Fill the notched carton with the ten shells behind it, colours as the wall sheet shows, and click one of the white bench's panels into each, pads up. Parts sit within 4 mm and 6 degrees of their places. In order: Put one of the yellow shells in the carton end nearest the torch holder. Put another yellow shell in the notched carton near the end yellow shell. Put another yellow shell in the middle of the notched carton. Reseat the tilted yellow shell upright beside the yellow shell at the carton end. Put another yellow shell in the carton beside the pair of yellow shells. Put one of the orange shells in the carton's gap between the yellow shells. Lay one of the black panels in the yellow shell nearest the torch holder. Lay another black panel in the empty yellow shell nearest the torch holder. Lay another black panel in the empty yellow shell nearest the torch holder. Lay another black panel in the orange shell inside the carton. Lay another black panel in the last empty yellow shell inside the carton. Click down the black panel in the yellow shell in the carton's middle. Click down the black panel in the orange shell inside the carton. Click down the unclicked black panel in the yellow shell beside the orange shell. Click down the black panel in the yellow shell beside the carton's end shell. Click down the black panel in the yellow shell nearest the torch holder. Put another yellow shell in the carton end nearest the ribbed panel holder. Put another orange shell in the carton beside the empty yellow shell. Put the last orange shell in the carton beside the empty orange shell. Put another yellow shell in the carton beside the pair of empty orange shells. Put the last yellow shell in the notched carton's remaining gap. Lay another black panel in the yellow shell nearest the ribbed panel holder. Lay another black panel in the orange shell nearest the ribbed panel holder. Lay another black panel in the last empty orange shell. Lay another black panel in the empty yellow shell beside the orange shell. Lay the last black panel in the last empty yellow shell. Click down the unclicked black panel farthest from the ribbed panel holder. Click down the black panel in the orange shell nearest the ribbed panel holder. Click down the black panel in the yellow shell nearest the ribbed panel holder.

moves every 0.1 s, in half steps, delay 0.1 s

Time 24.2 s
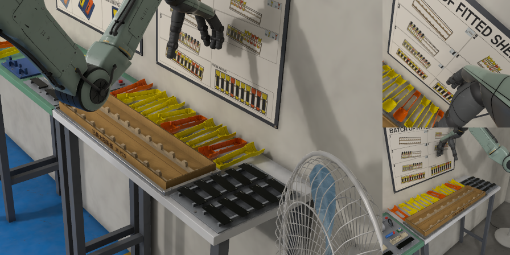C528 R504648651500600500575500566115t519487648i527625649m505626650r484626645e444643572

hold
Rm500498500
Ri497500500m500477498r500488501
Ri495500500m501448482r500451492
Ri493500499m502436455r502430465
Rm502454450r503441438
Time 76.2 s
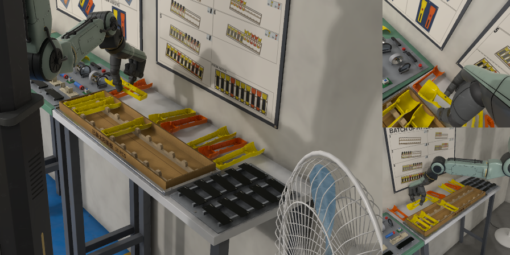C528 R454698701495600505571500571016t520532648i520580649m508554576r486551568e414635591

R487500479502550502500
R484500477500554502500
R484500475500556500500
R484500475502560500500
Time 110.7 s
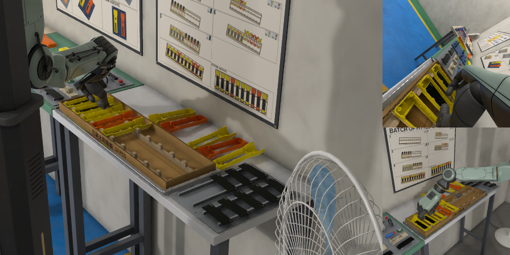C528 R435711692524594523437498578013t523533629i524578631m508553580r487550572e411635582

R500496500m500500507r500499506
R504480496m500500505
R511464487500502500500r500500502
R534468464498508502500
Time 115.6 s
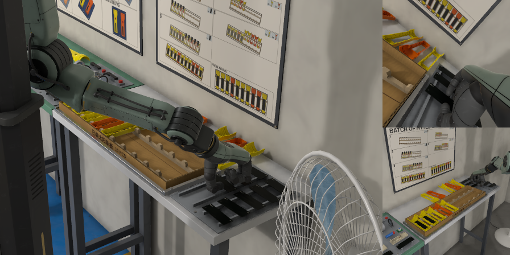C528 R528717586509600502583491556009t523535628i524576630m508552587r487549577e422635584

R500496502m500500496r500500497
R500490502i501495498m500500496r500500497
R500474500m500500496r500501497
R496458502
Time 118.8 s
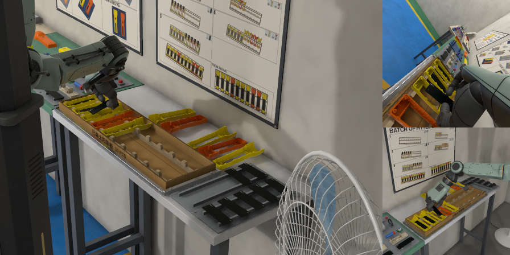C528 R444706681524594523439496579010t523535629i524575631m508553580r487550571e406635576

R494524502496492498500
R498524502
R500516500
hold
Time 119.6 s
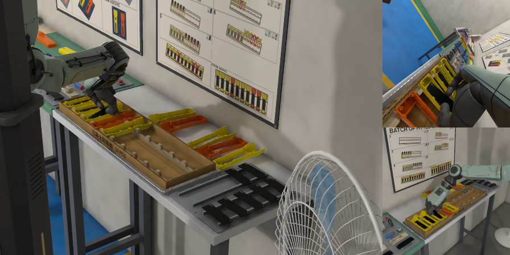C528 R443712681524594522435499576010t523535629i524575631m508553580r487550571e408635578

Rt500499500i500501500m500500499r500500499
Rm500500499r500500499
Rt500499500i500501500
Rt500498500i500502500m500500501r500500501
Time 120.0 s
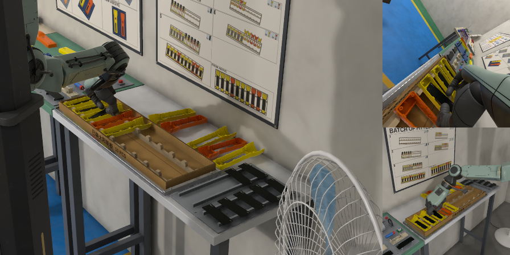C528 R443711681524594522435499576011t523534629i523576631m508553580r487550571e408635578

Rt500497500i500504500m500499505r500499504
Rt500498500m500500507r500499506
Rm500500507r500499506
Rr500500504
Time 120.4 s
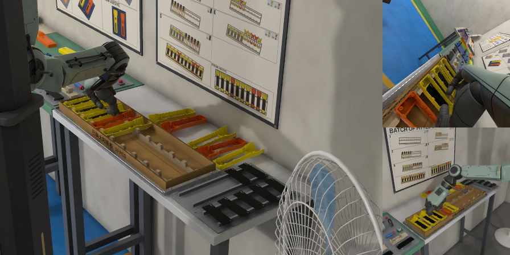C528 R443711681524594522435499576015t523532629i523580631m508553586r487548577e408635578

R500496500m500500503r500500503
R502480498
R509464491500504500500
R534468470498518502500
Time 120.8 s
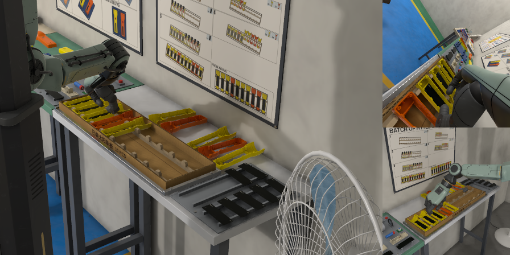C528 R444707680525594522436499577015t523532629i523580631m508553589r487548579e407635577

R561482446496530506500
R578494431499538508500
R587498424498544506500
R591502422496546506500
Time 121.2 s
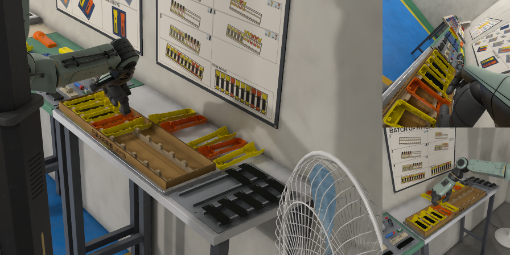C528 R459705666524596515459496591015t523532629i523580631m508553589r487548580e400634574

R591502420496544506500
R591502420498544506500
R591502420498546506500
R591500420498546506500
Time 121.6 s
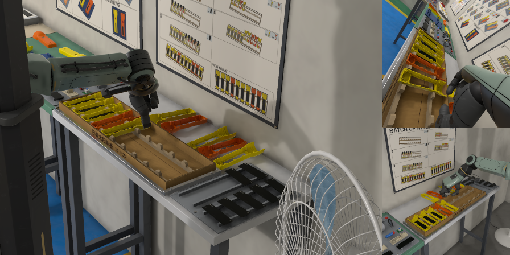C528 R478705648521598507492495600015t523532629i523580631m508553589r487548580e397634579

R591500420498544506500
R591502420498544506500
R593502420500546506500
R593502418502546506500
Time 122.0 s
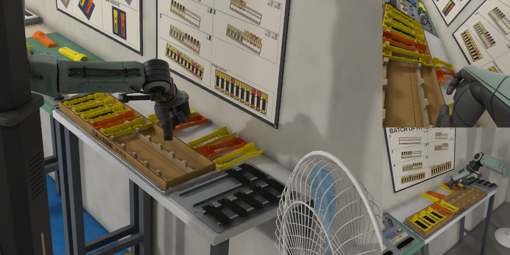C528 R498705630516599502525493597015t523532629i523580631m508553589r487548580e402635584

R593502418502546506500
R591500418502544506500
R591500418502544506500
R593500418502546504500
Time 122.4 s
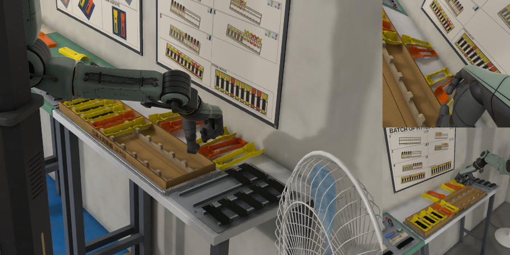C528 R517706612511599502556492583015t523532629i523580631m508553589r487548580e413635586

R591502418504546504500
R583504424504540502500
R570506435502534502500
R547514457502524500500
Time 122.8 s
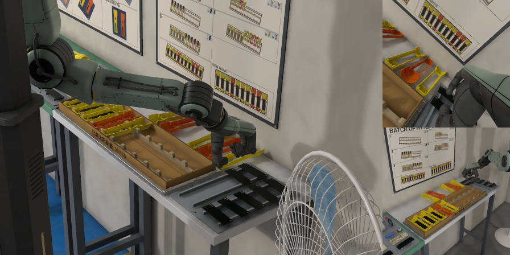C528 R535707596509600503578492562015t523532629i523580631m508553589r487548580e426635584

R527520476500514500500
R511516491
R502506498498502498500
hold
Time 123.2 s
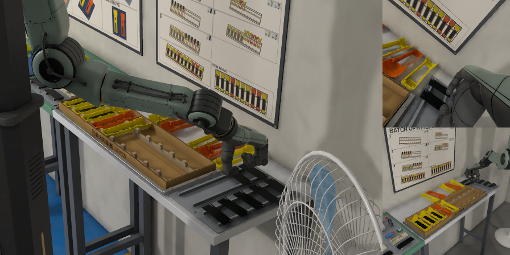C528 R538710593509600502582491557015t523532629i523580631m508553589r487548580e429634583

hold
R500518502
R500534502
R502536500
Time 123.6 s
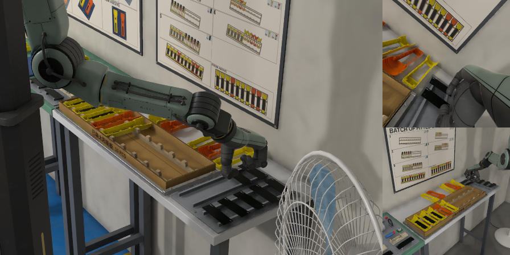C528 R538714593509600502582492557015t523532629i523580631m508553589r487548580e430634583

R502526500
R500514500
hold
hold
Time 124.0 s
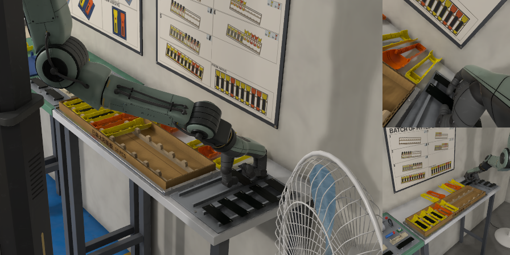C528 R538717593509600502582491557015t523532629i523580631m508553589r487548580e431634583

Rt500502500i500498500
Rt499505500i500495500
Ri500495500
Ri501495500
Rt500499499i500498499
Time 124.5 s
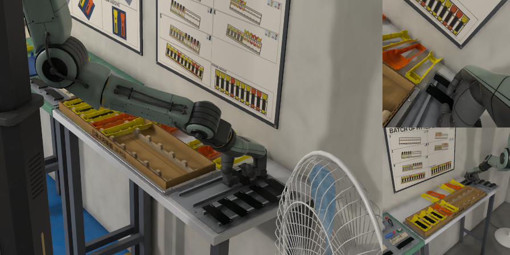C528 R538717593509600502582491557010t522535629i523577631m508553589r487548580e431634583

Rt501501499i501496498m500500498r500500498
Rm500500496r500500496
Rt501504499i501496498
R500498500t500505499i500495498m500500496r500500496
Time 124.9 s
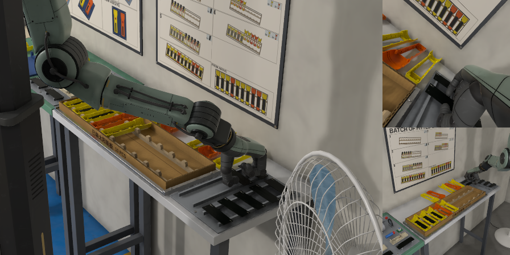C528 R538717593509600502582491557010t522535628i524576631m508553586r487549577e431634583

R500496500i500494498m500500496r500500497
R500492500i501494498m500500496r500500497
R500474500t500505498m500500496r500501497
R496454502500498500500
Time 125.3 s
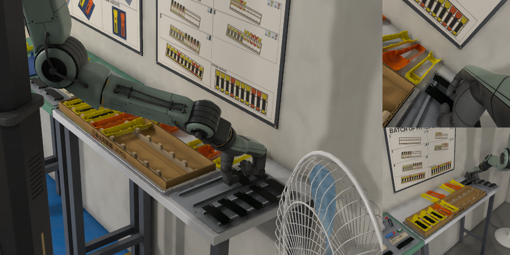C528 R538715593509600502582491557010t522535629i524575631m508553582r487549573e430634583

R481444515500486498500m500500496r500501497
R458448535498472498500
R434468558494456496500
R415488574494442494500m500501499r500502499
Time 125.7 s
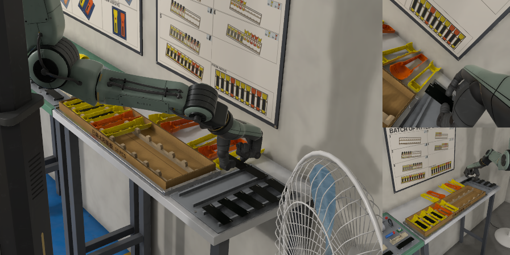C528 R532704598511599501572491568010t522535629i524575631m508553577r487550569e422635585

R405498580496436494500
R405500582496436494500
R405500582495438492500
R405498582497440492500
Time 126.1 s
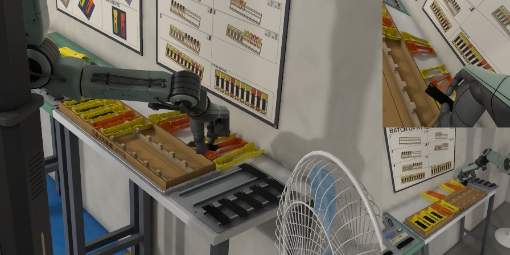C528 R512703616516599502533493594010t522535629i524575631m508554577r487552569e412635586

R405498580500444494500t500503499i500496498m500500502r500499501
R405500580500446494500
R405500580501450492500m500499503r500499502
R405500580503454492500
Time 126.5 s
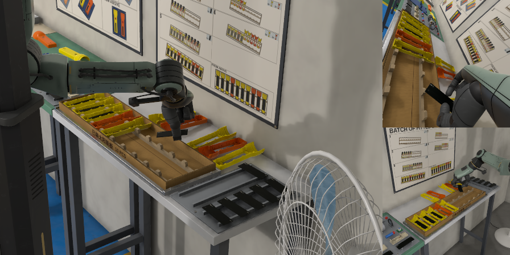C528 R492703634520598507492495600010t522535629i523575631m508554578r487551570e403635584

R403500580503458492500
R405498580503460492500
R409498578504464494500
R411500574506466494500
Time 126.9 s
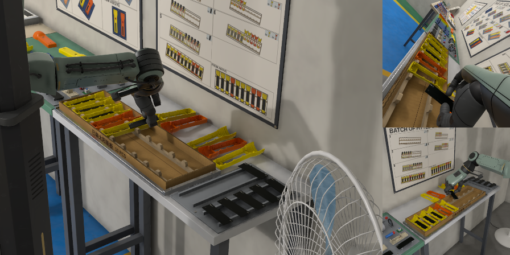C528 R472702652524596514462496592010t522535629i523575631m508553580r487550571e398634578

R414502570506468494500
R422504565506470496500i501496498m500500501r500499501
R443512550506478498500
R466522530504488500500
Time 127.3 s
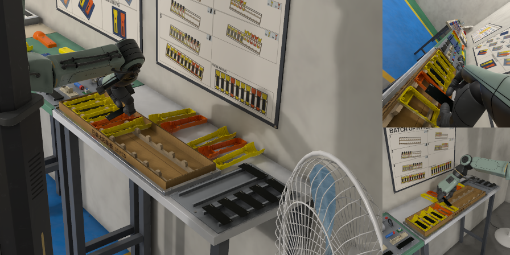C528 R454703667525594521442497582010t522535629i524575631m508553580r487550571e400634574

R485518513504494500500
hold
hold
hold
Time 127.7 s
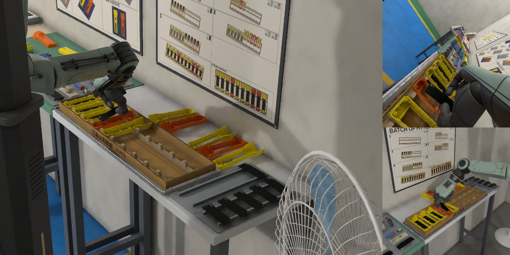C528 R451705669525594524439496579010t523535629i524575631m508553581r487550572e401634574

R498512504496498500500
R498524506494496498500
R500528504
R500524500
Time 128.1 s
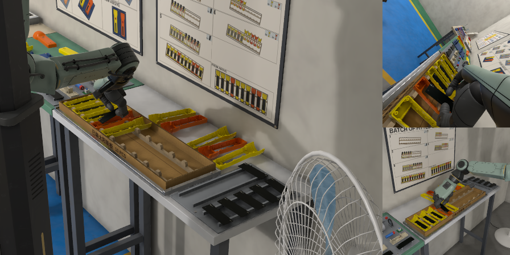C528 R451709670525594522438498578010t523535629i524575631m508553581r487550572e403634575

R500514500
R498504500500500500500
hold
R500500500
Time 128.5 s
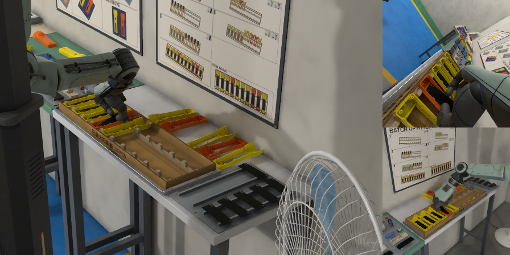C528 R451711670525594522438498578010t523535629i524575631m508553581r487550572e403634576

Rt500502499i500497499
Rt500501500i500499500
Rt500499500i500501500
hold
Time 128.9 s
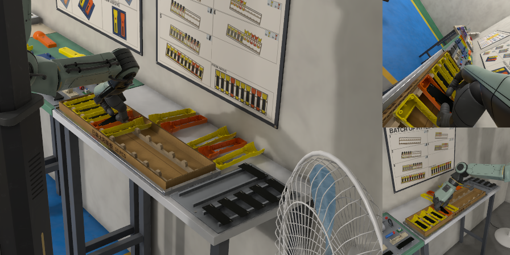C528 R451711670525594522438498578010t522535629i524575631m508553581r487550572e403634576

Rt500499500i500501500
Rt500498500i500503500m500500501r500500501
Rt500497500i499505500m500500504r500499504
Rt500498500m500500506r500499506
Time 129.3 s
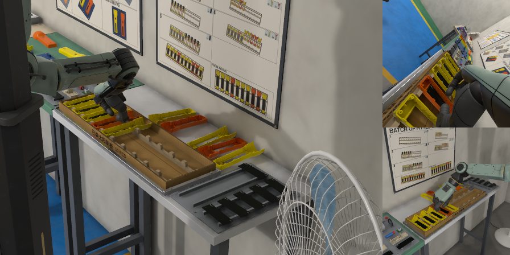C528 R451712670525594522438498578014t522533629i523579631m508553582r487549573e403634576

Rm500500506r500499506
Rm500500504
R500496500m500500503
R504480498500502500500i500500499r500500501
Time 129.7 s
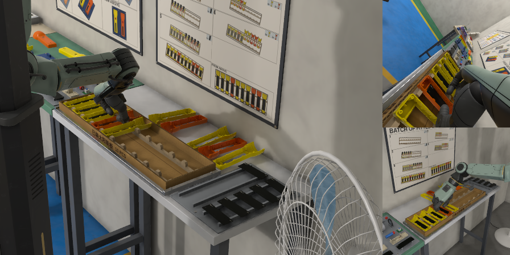C528 R451711670525594522438498578016t522532629i523581631m508553589r487548579e403634576

R511464491498506502500
R538468473498518504500
R569482453498530506500
R588494440497538508500
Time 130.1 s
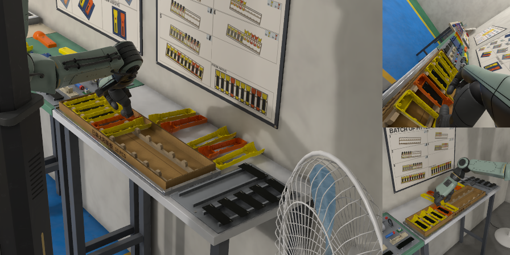C528 R459705664525595518448497586016t522532629i523581630m508553590r487548580e401634576

R600500435497544508500
R602502433497546508500
R602502431496546506500
R602502431498546506500
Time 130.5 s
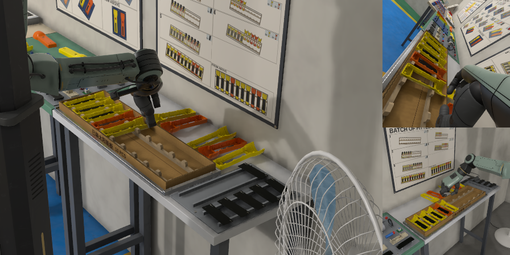C528 R481705649522597509479495598016t522532629i523581630m508553590r487548580e402635581

R602502431499546508500
R604502429499548508500
R604502429501548508500
R602502429500546506500
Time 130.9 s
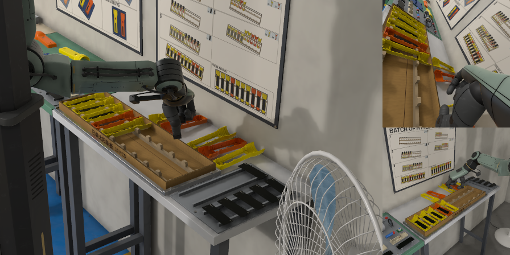C528 R503705634517598504515493599016t522532629i523581630m508553590r487548580e410635585

R602500429500546506500
R602500429502546506500
R604500429504546506500
R604502429504546506500
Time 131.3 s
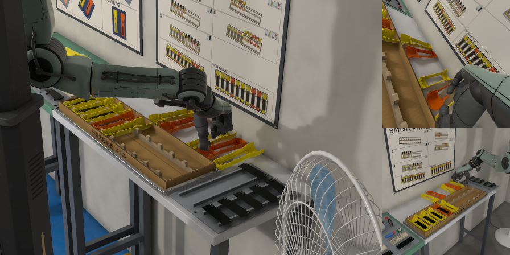C528 R525706618512599502547492588016t522532629i523581630m508553590r487548580e423635586

R602502431504546506500
R592502436504542504500
R579506445504536502500
R554516462502524500500
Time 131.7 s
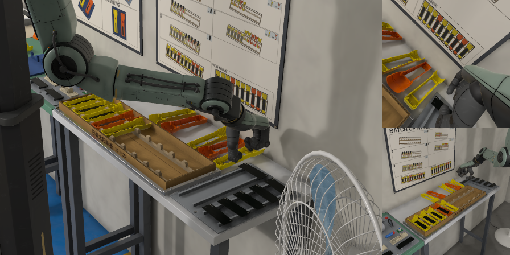C528 R544707604509600504572491569016t522532629i523581630m508553590r487548580e438632584

R529522480500514500500
R509516491
hold
hold
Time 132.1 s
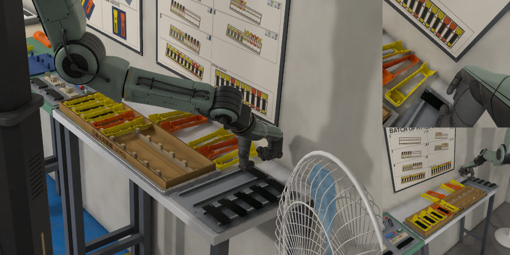C528 R548710601509600503576491564016t522532629i523581630m508553590r487548580e441631583

R500500500
hold
R500510500
R500528498
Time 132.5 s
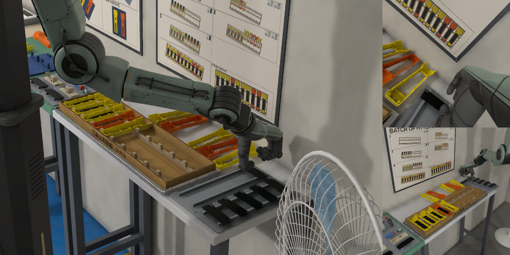C528 R548710601509600503576491564016t522532629i523581630m508553590r487548580e441631583

R502536498
R502532498
R500520498
hold
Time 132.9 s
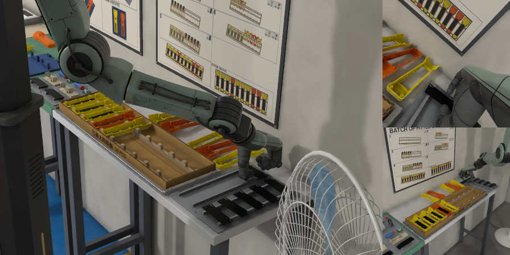C528 R548717601509600503576491564016t522532629i523581630m508553590r487548580e444630583

hold
hold
hold
Rt500504500i500497500
Rt500505499i501495500
